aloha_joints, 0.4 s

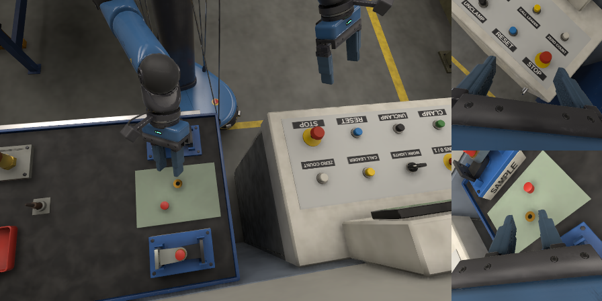R joints -6 2 110 -17 -74 -125, 571 -225 89, 61 -21 -76, -65 -68 -33, 38. L joints -4 0 132 -15 -95 -163, 511 244 193, 61 22 -76, 34 -94 0, 94. Torso joints 835. Base. Camera 721 -206 676, -23 20 -95, 39 92 10
[-0.071, 0.002, 2.312, -0.267, -1.655, -2.838, 1.00, -0.106, 0.027, 1.915, -0.291, -1.297, -2.181, 0.40, 0.835, 0.000, 0.000, 0.000]

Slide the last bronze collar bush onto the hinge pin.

[-0.071, 0.001, 2.313, -0.267, -1.655, -2.838, 1.00, -0.111, 0.075, 1.787, -0.311, -1.229, -2.639, 0.40, 0.835, 0.000, 0.000, 0.000]
